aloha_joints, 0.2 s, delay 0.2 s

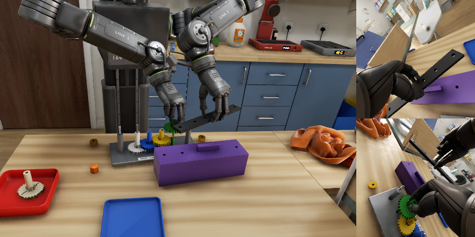R joints 109 14 -115 114 55 -59 93, 466 58 105, 3 1 -100, 92 39 4, 6, tips 12 30 104, 20 48 106, 6 49 105, -9 35 47, -18 35 43. L joints 121 24 -123 99 77 -70 99, 581 113 177, 0 0 -100, -92 -39 0, 23, tips 13 -22 104, 20 -57 105, 5 -57 105, -9 -36 47, -18 -35 43. Torso joints 713. Base. Camera 1121 -181 481, -83 32 -47, 32 94 7
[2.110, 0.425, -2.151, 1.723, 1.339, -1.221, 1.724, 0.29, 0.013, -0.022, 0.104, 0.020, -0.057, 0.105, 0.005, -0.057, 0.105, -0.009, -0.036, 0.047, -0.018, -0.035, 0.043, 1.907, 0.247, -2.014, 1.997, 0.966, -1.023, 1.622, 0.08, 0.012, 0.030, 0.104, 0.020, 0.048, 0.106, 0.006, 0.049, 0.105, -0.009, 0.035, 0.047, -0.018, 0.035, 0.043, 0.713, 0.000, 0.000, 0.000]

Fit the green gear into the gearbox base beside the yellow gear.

[2.109, 0.425, -2.152, 1.724, 1.338, -1.221, 1.725, 0.10, 0.014, -0.040, 0.099, 0.019, -0.048, 0.103, 0.005, -0.050, 0.102, -0.009, -0.036, 0.047, -0.018, -0.035, 0.043, 1.850, 0.229, -2.054, 1.980, 0.883, -1.012, 1.667, 0.00, 0.014, 0.040, 0.101, 0.019, 0.041, 0.104, 0.005, 0.044, 0.103, -0.009, 0.035, 0.047, -0.018, 0.035, 0.043, 0.714, 0.000, 0.000, 0.000]
